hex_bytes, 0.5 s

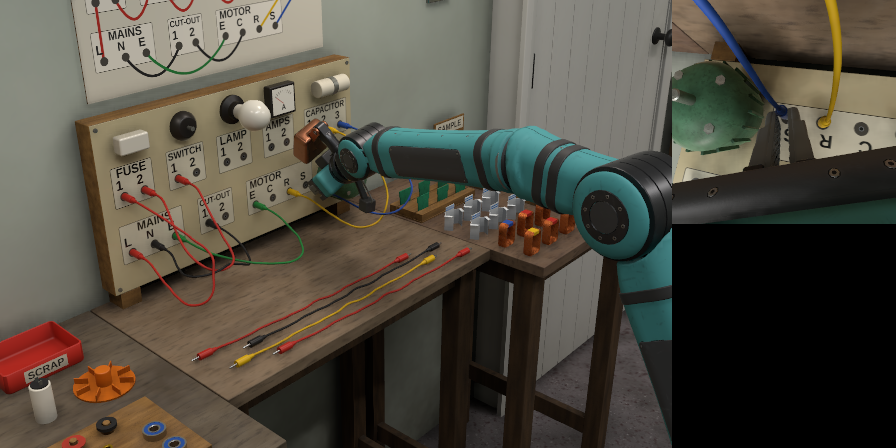R -52 612 1539, -42 57 71, -66 35 -67, 10. Base. Camera 723, -1 41 91, 100 3 0

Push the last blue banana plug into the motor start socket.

795808879800800800FF9800800800
